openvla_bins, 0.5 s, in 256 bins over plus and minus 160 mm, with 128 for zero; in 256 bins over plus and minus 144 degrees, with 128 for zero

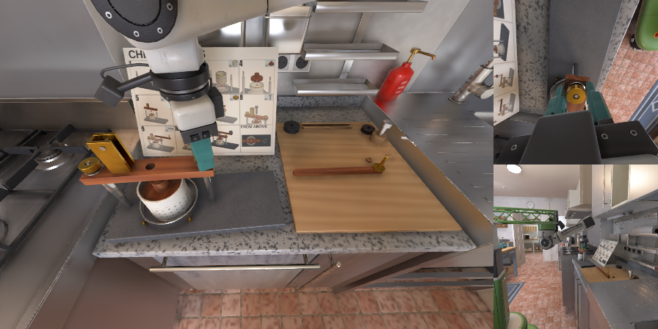R -82 -17 328, 0 67 74, 42 68 -60, 34. Base. Head -14 48. Camera 410, 0 -67 -74

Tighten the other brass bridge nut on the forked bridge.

128 128 128 128 109 107 93 128 128 128 128 128
